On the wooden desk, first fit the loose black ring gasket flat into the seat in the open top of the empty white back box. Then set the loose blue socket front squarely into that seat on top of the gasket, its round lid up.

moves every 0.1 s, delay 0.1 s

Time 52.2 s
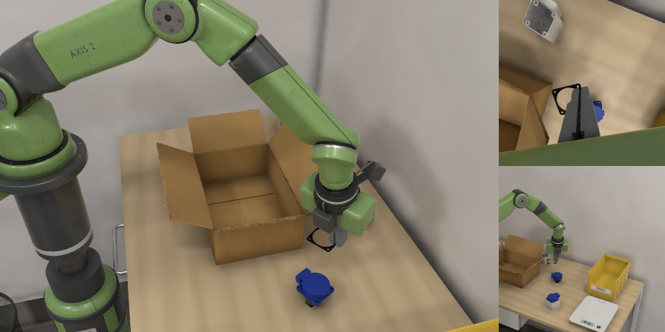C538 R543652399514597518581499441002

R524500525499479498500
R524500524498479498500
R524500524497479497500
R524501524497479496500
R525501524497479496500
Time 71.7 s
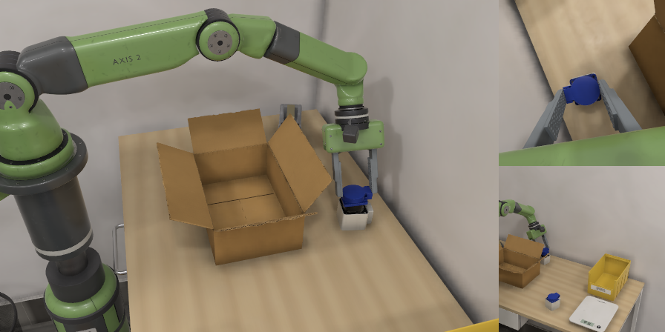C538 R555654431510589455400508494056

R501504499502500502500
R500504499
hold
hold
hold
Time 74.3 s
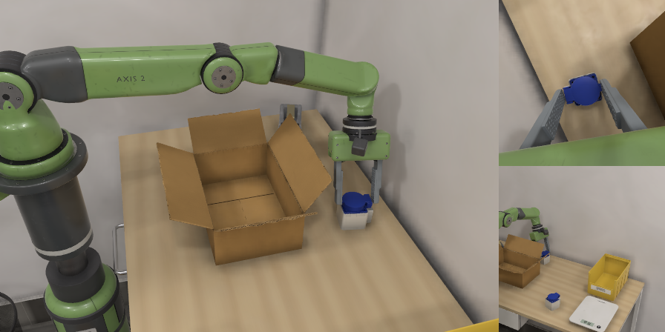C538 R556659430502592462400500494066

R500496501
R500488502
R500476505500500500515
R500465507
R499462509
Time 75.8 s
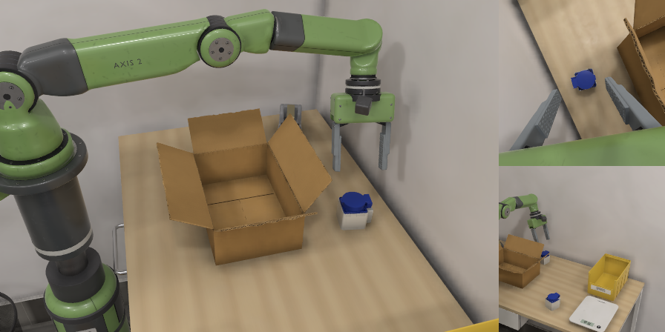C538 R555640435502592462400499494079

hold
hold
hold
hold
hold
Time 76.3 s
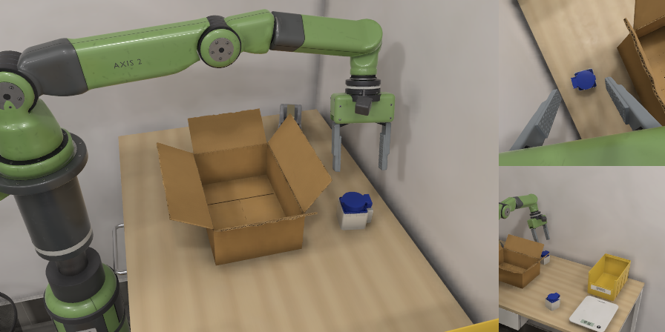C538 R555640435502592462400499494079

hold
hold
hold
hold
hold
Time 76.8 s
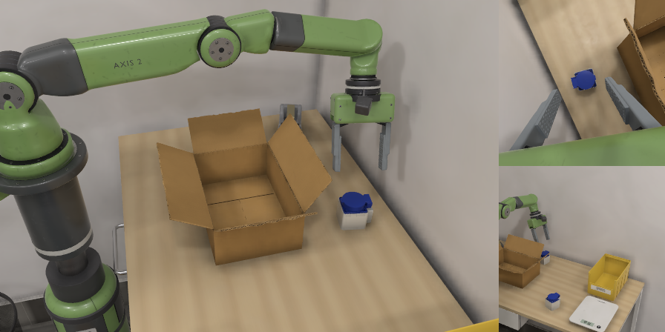C538 R555640435502592462400499494079

done
